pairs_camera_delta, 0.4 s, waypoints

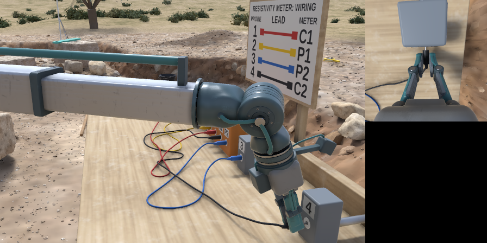R 199 179 620, 33 87 36, 23 30 -93, 12. Base. Camera 411, 0 -95 -30

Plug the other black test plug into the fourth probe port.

position x=+6 y=-1 z=+1 rotation rx=+0.0 ry=+0.0 rz=-0.1 grip=-12 | base forward=+0 left=+0 turn_left=+0.0
